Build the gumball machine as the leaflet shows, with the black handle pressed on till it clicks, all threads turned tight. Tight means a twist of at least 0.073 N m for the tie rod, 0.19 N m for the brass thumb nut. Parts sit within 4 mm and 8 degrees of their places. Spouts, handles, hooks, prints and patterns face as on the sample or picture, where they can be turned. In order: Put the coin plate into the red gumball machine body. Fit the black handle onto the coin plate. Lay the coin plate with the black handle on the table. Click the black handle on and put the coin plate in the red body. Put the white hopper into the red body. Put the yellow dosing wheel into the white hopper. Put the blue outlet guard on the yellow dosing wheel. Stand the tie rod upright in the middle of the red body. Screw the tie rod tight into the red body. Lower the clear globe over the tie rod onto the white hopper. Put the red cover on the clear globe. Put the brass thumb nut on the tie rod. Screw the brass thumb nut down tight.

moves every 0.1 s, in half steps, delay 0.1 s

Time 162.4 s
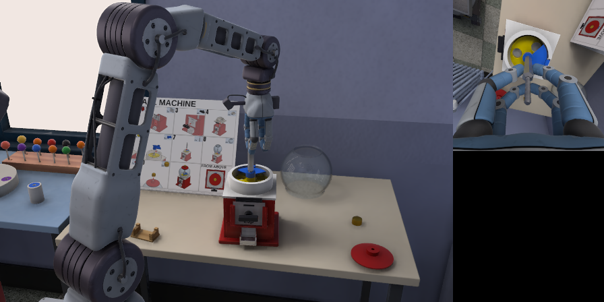C524 R519619520500600500504500600010t518487646i518512646m482506644r482494643e461534449

R494500483500612500500t500510496i500485494
R490500485500612500500
R489500487500610500500
R488498490500610500500
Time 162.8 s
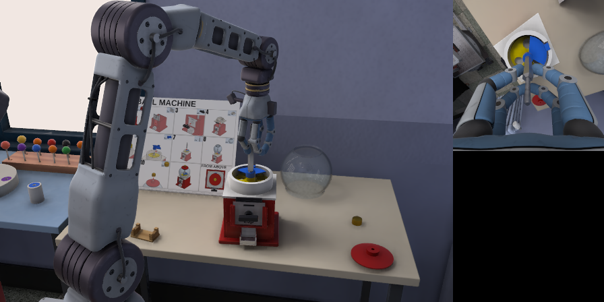C524 R518619517501600500574500568010t518487646i518513646m482506644r482494643e459533446

R485500493500612500500
R483500496500612500500
R483500500500612500500t500509496i500487494m500494497r500506497
R482500503500612500500t500508496
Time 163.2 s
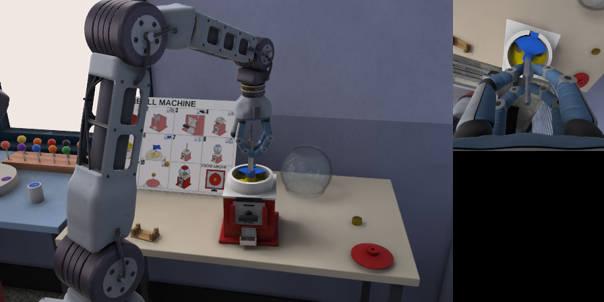C524 R514619516500600500600500497010t518487646i518512646m482506644r482494643e457533445

R483500506500612500500i500488495m500495498r500505498
R486500509500612500500i500487494m500494497r500506497
R488500513500612500500t500511495i500483492m500490495r500509495
R490498514500612500500t500513495i500481491m500487494r500512494
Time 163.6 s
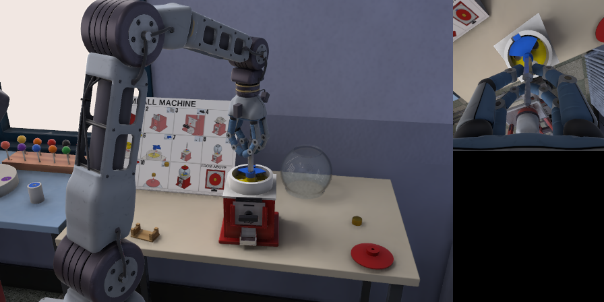C524 R512619517500600500575500434010t518487646i518512646m482506644r482494643e456533445

R493498515500612500500t501515494i500479490m500486493r500514493
R496498517500612500500t501516493i499477489m500485492r500515492
R500500517499608498500t501515493i499478489m500486493r500514493
R503500514499590498500t500513495i499480491m500488495r500512495
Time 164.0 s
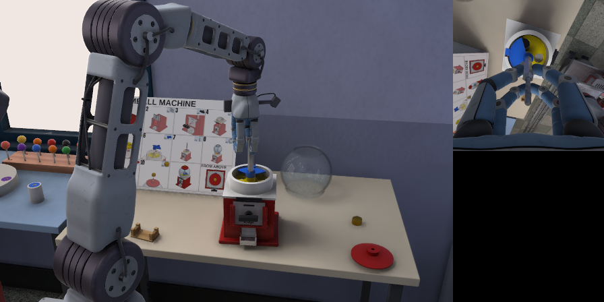C524 R510619521500600500497500400009t518488646i518512646m482506643r482495643e457533447

R503498509500566500500t500512495i499482492m500490495r500510496
R502498506500536500500t500511496i499483493m500491496r500509496
Rt500509496i499485494m500493497r500507497
Rt500508497i499487495m500495498r500505498
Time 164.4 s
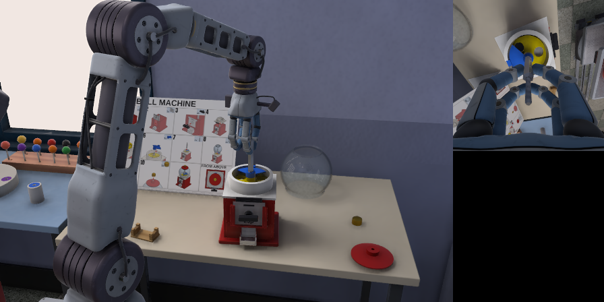C524 R510619522500600500459500409009t518487646i518513646m482506644r482495644e457534448

Rt500506498i499489496m500497499r500503499
Rt500504498i499493497m500498499r500501499
R500500500t500502499i500497499m500499499r500501499
R500500500500498500500t500500499i500500499m500500499r500501500
R500500500500496500500t500499500i500501500r500500499
R499500498500492500500m500501500r500499500
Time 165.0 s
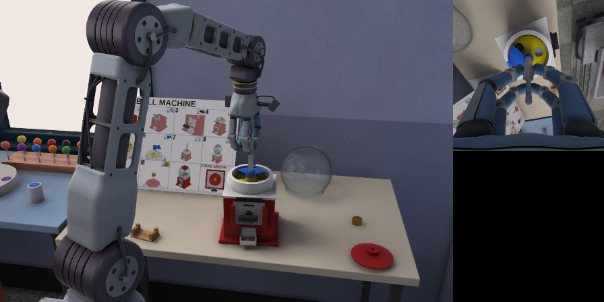C524 R510619522500600500459500409013t518486646i518515647m482508644r482493644e457534448

R499500496500476500500t500499500
R497500493500454500500t500497500i500502500m500503500r500497500
R498500488500426500500t500495500i500504500m500507501r500492501
R501500485500402500500i500505500m500508502r500491502
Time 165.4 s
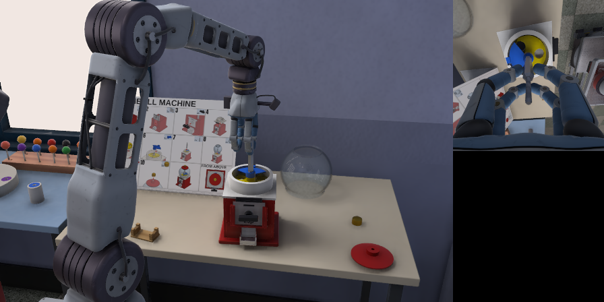C524 R510619521500600500481500402016t518484646i518516647m482509644r482492644e457533447

R503500484501392502500t500498500i500503500m500507502r500492502
R504500483501388502500i500501500m500505502r500495502
R507500485500388500500r500497501
R510500488500388500500
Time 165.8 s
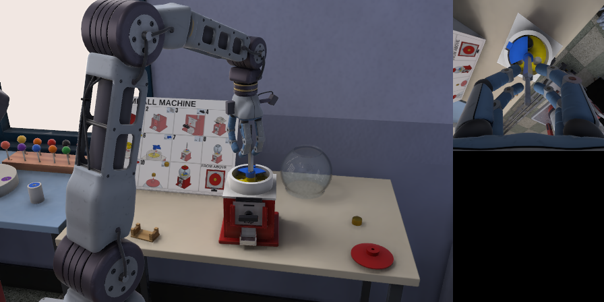C524 R511619518500600500561500421023t518481646i518519647m482518646r482482646e456533445

R514500491500388500500m500501500
R516500492500388500500m500501500r500499500
R517500494500388500500
R516500498501388502500
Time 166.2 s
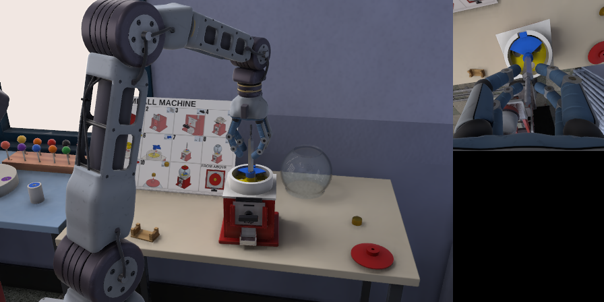C524 R514619516500600500597500478023t518481646i518519647m482518647r482482646e456533444

R516500503501388502500
R517500506500388500500
R516500509500388500500
R512500510500388500500
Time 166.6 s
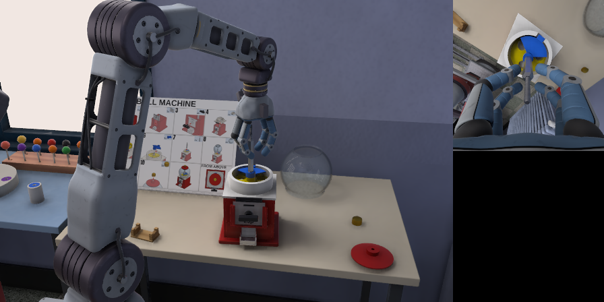C524 R517619517500600500579500561023t518481646i518519647m482519647r482481646e459534446

R509500514500388500500
R507500514500388500500
R506502517500388500500
R502500516500388500500
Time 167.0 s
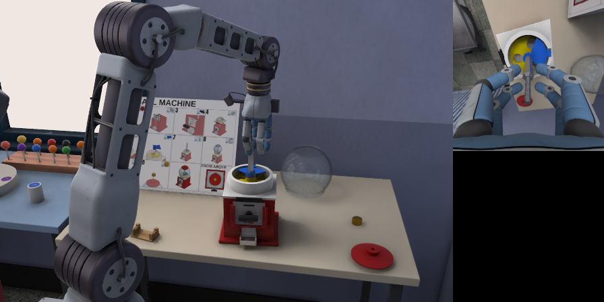C524 R519619520500600500513500599023t518481646i518519647m482519647r482481646e461535449

R498500518500388500500
R494500517500388500500
R491500516500388500500
R488500513500388500500
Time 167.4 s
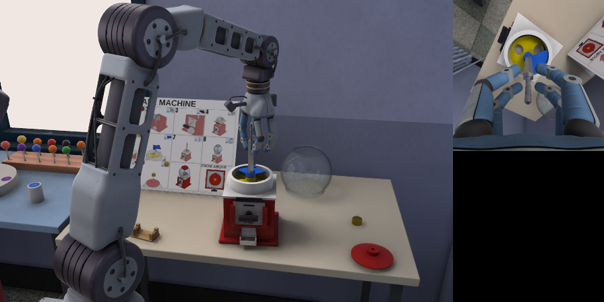C524 R518619523500600500447500585023t518481646i518519647m482519647r482481646e461535450

R486500509500390500500
R486500507500390500500
R484500504501388502500
R484500502501388502500
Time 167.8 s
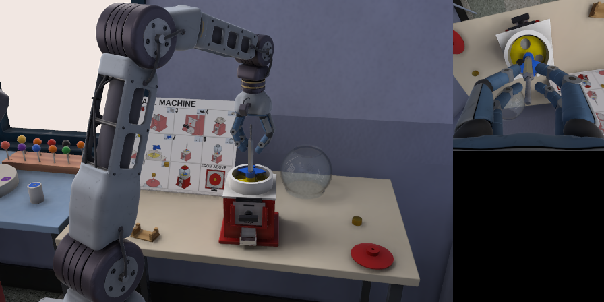C524 R515619525500600500401500513023t518481646i518519647m482519647r482481646e460535451

R482500498500388500500
R483498496500392500500
R487500494500410500500
R492500495500434500500
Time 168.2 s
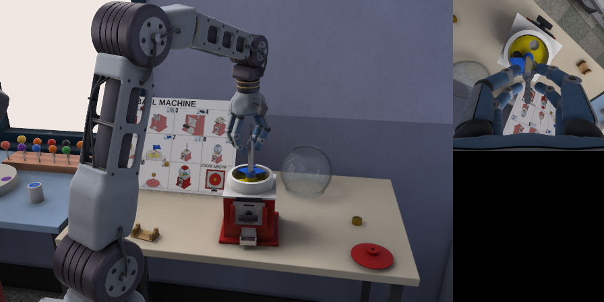C524 R512619524500600500417500444023t518481646i518519647m482519647r482481646e459534450

R497500497500464500500
R499500498500486500500
hold
hold
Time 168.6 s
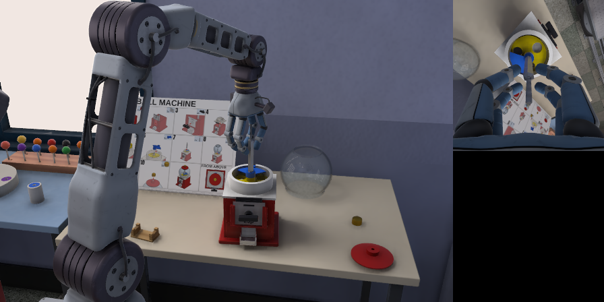C524 R511619524500600500428500431023t518481646i518519647m482519647r482481646e458534449

R500500500500502500500t500501500i500497500m500498500r500501500
Rt500505500i500494500m500495500r500504500
R500500500500504500500
Rt500505500i500495500m500495500r500505500
R500500500500504500500t500503499i500494498m500494498r500505498
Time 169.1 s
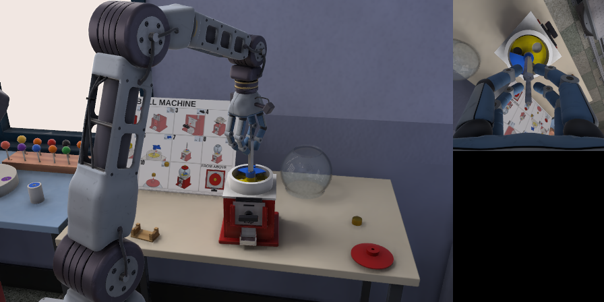C524 R511619524500600500427500432014t518485646i518515647m482515647r482484646e458534449

R501500502500508500500t500512495i500480491m500481492r500518492
R503500503500524500500t500521489i500469482m500471483r500529484
R506500504500546500500t501521489i500469482m500475485
R511498507500574500500t501519490i500471484m500480488r500520489
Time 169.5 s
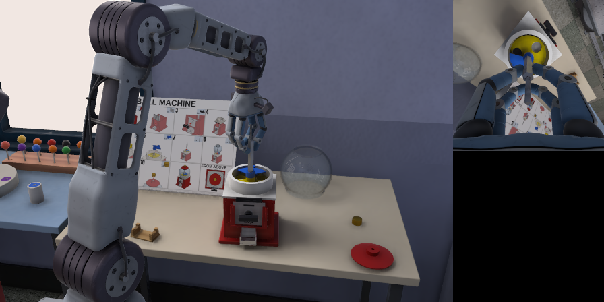C524 R512619524500600500419500441008t518488646i518512646m482504643r482494643e459534450

R515498505500598500500t500518492i500473486m500482490r500518491
R518498502500608500500t500517492i500474487m500483491r500517492
R519498499500612500500i500475487r500516492
R518498497499612498500t500515493i500476488m500485492r500515492
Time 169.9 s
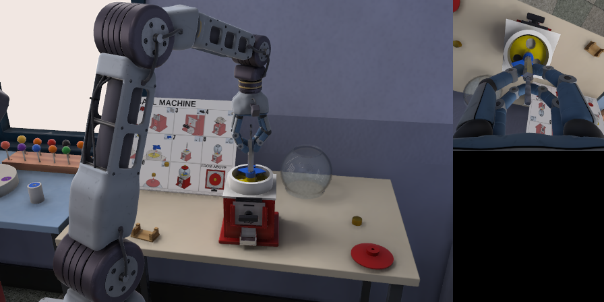C524 R514619525500600500400500495008t518488646i518512646m482505643r482494643e460535451

R517498494499612498500t500514494i500478489m500487493r500513493
R514498491500612500500t500512495i500479491m500488495r500512495
R512500487500612500500i500480491m500489495r500511495
R510500486500610500500t500511495i500482492m500490495r500509496
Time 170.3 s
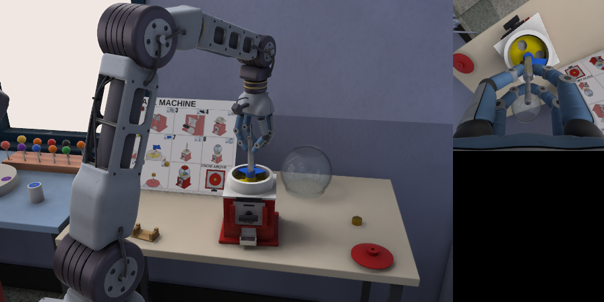C524 R518619524500600500433500574009t518488646i518512646m482505644r482494643e461535451

R507500485500610500500t500510496i500484493m500492496r500507497
R504500483500612500500t500508497i501486494m500494497r500505498
R500500483498612501500t500507497i501487495m500495498r500504498
R497500482498612501500t500507497i501489495m500496498r500503498
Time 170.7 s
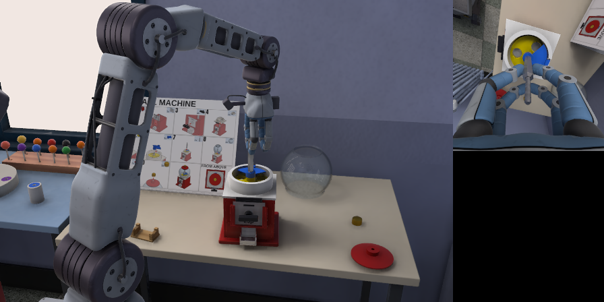C524 R519619521500600500494500600009t519487646i518512646m482505644r482494644e461535449

R494500483500612500500t500506498i501490496m500497499r500502499
R490500485500612500500i501490496m500498499
R487500488500612500500i501489496m500497499r500503499
R486500490500612500500t500507497i501489496
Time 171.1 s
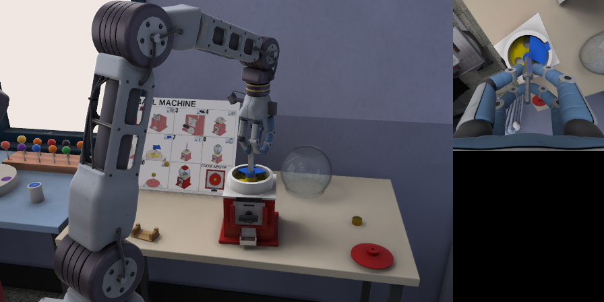C524 R518619517500600500574500568010t519487646i518512646m482506644r482493644e459534446

R485500493499610498500t500506497i501490496m500497499
R483500496500610500500i501491496m500498499r500502499
R483500500500612500500t500506498i501491497r500502500
R484500504500612500500t500508497i501488495m500495498r500505498
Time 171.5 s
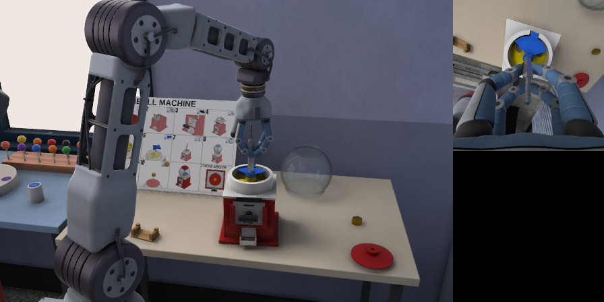C524 R514619516500600500600500497010t519487646i518512646m482506644r482493644e457533445

R484500508500612500500t500510496i501485494m500492496r500508497
R485500510500612500500i501486494m500493497r500507497
R488500513500612500500t500509497i501487495m500495498r500505498
R490500514500612500500t500507497i501488495m500496498r500504498
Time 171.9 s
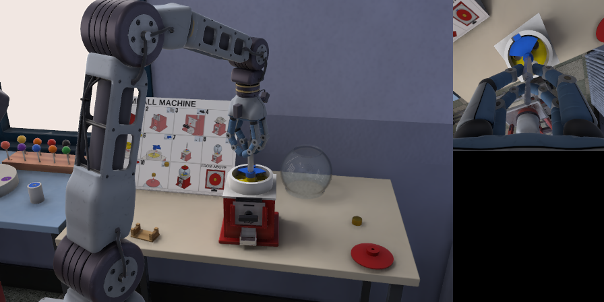C524 R511619517500600500568500427009t519487646i518512646m482505644r482493644e456533445

R493500515500612500500i501490496m500497499r500503499
R498500518500612500500t500506498i502491497m500498499r500502499
R500500517500608500500t500505498i502492497m500499499r500501499
R503500514500590500500i502492497
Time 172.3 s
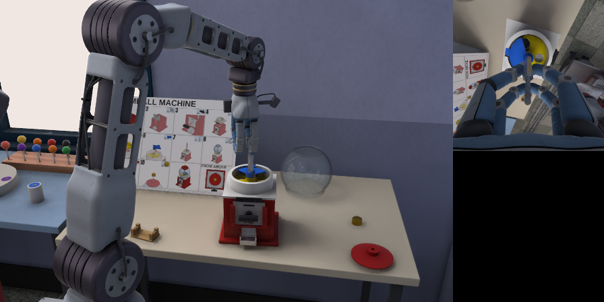C524 R510619520500600500506500400009t518487646i518512647m482506644r482493644e456533446

R503500509500566500500i502492497r500501500
R502500506500536500500t500506497i502490496m500497499r500502499
R501500502500514500500t500508497i502488495m500495498r500505498
Ri502488495
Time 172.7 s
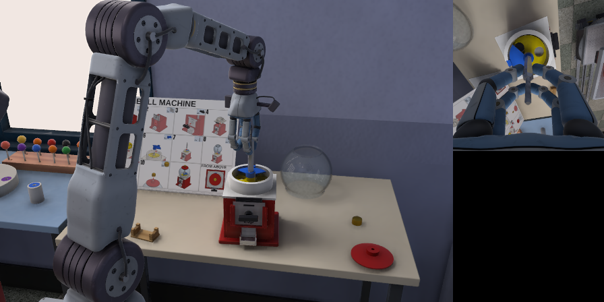C524 R510619522500600500459500409010t518487646i518513647m482506644r482492644e457534448

Rt500509496i502486494m500493497r500507497
Rt500507497i501489496m500495498r500505498
Rt500502499i500496499m500498499r500501499
R500500500500498500500t500499500i500501500m500501500r500499500
R500500500500496500500r500499500
R500500500500492500500t500499500i500501500m500501500r500499500
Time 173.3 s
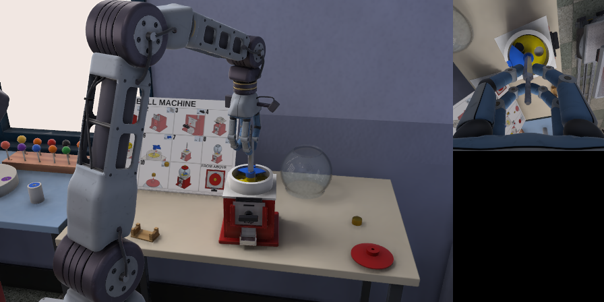C524 R510619522500600500458500409012t518486646i518514647m482506644r482492644e457534448

R499500496500476500500t500499500i500501500m500502500r500499500
R497500493500454500500t500497500i500503500m500503500r500497500
R498500488500424500500t500497500i500504499m500504500r500496500
R501500485500402500500m500507501r500495501
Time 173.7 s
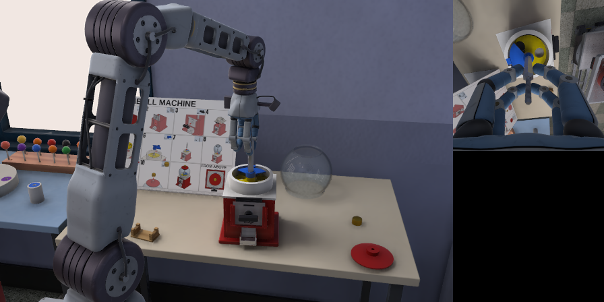C524 R510619521500600500480500402016t518484646i518516647m482509644r482490644e457533447

R502500482500392500500t500498500i500503500m500508502r500494502
R504500483500388500500m500507502r500494502
R508500486500388500500
R512500487500388500500m500503501r500497501
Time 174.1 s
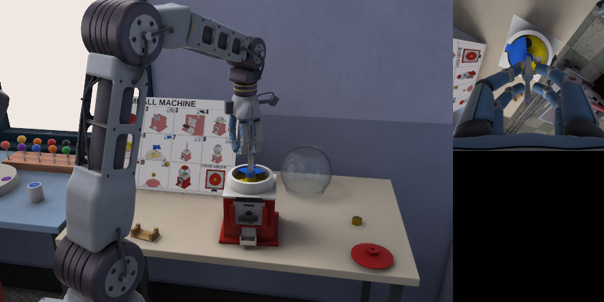C524 R511619518500600500544500410021t518482646i518519647m482516645r482484645e456533445

R513500489500388500500
R514500493500388500500
R516500496500388500500
R518500497500388500500
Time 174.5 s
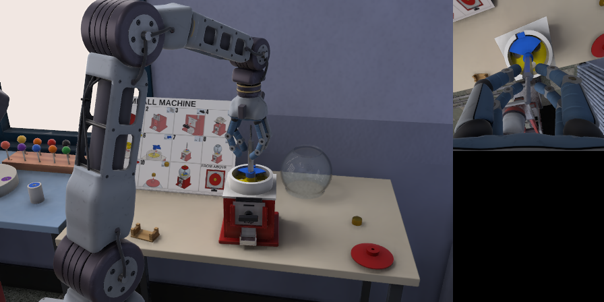C524 R514619516500600500597500477022t518481646i518519647m482518646r482482646e457533445

R518500502500388500500
R517500506500388500500r500499500
R514500510500388500500
R512500510498388501500
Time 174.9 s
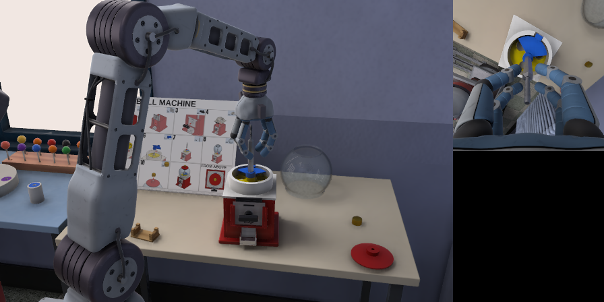C524 R517619517500600500585500553022t518481646i518519647m482518646r482481646e459533446

R511500513498388501500
R507500514500388500500
R504500516501388502500
R502500516501388502500
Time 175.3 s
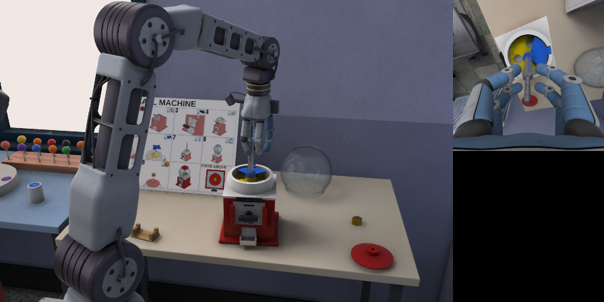C524 R519619519500600500532500595022t518481646i518519647m482518646r482481646e460534448

R498502518500388500500
R494500517500388500500
R491500516500388500500
R490500512500388500500
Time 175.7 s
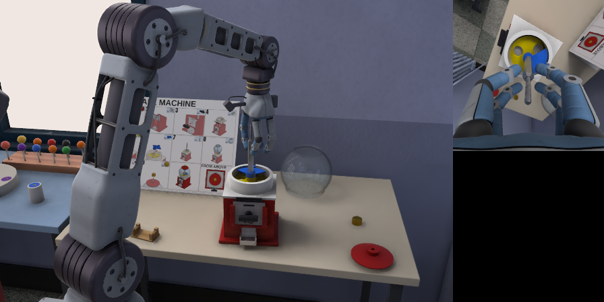C524 R518619523500600500447500585022t518481646i518519647m482518646r482481646e461535451

R487500511500388500500
R486500507500388500500
R484500504501390502500
R484500502501390502500
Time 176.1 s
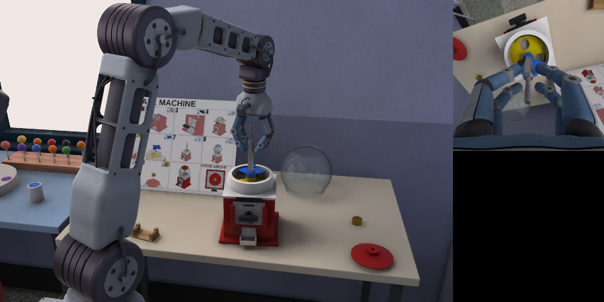C524 R516619525500600500403500522022t518481646i518519647m482518646r482481646e460535451

R483500500500388500500
R483498496500390500500
R486500492500410500500
R491500493500434500500
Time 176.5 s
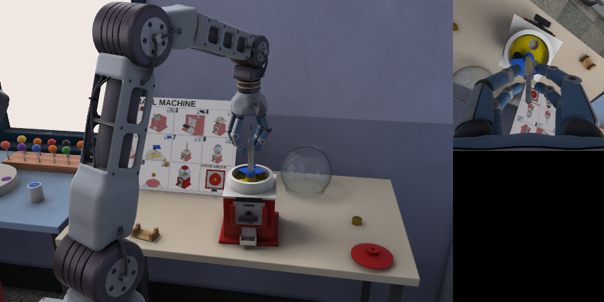C524 R512619524500600500414500449022t518481646i518519647m482518646r482481646e459534450

R497500497500464500500
hold
hold
R499500498500500500500
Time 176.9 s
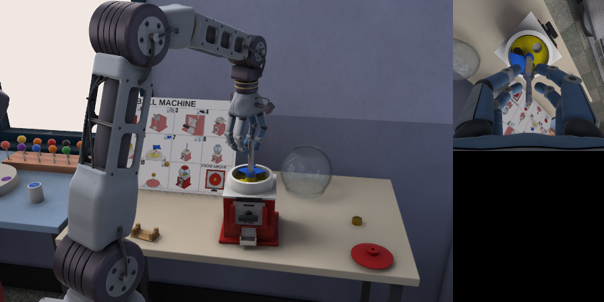C524 R512619524500600500428500431022t518481646i518519647m482518646r482481646e458534449

hold
Rt500501500i500498500m500499500r500501500
R501500502500502500500t500504500i500495500m500496500r500504500
hold
R500500500500504500500t500501500i500498499m500499500r500501500
